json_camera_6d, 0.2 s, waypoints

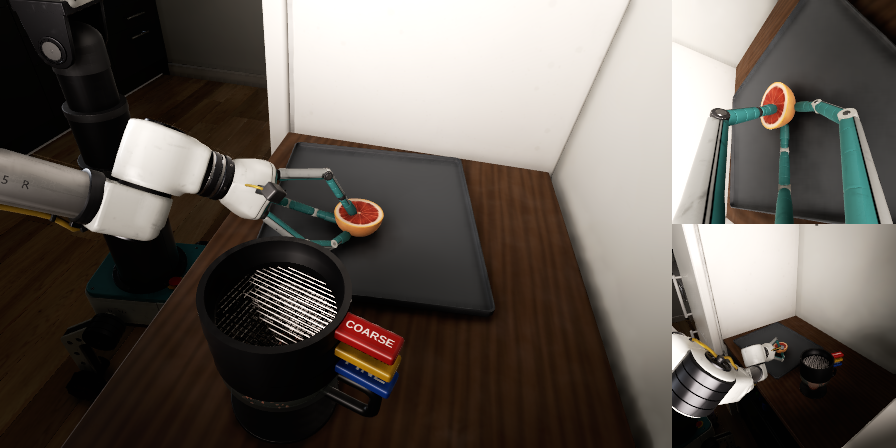R 11 -6 656, 77 26 58, -54 75 38, 30, tips 0 -19 199, 21 12 200, -18 12 200. Base. Camera 440, 5 -77 -63
{"arm": {"position": [0.011, -0.006, 0.656], "rotation": [0.339, 0.611, -0.715, -0.539, 0.749, 0.385], "gripper": 0.030, "thumb": [0.000, -0.019, 0.199], "index": [0.021, 0.012, 0.200], "middle": [-0.018, 0.012, 0.200]}, "base": [0.000, 0.000, 0.000]}

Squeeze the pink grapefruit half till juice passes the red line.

{"arm": {"position": [0.011, -0.006, 0.656], "rotation": [0.340, 0.611, -0.715, -0.539, 0.749, 0.384], "gripper": 0.016, "thumb": [0.000, -0.005, 0.195], "index": [0.003, 0.002, 0.194], "middle": [-0.001, 0.001, 0.193]}, "base": [0.000, 0.000, 0.000]}
